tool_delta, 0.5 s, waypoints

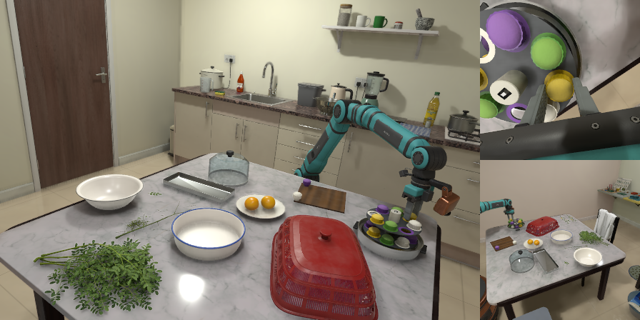R 679 535 1021, 0 100 0, 87 0 49, 39. Base. Camera 654, 3 34 94, 100 -9 0

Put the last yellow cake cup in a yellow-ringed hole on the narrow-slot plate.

R500500503500500500515 B500500500
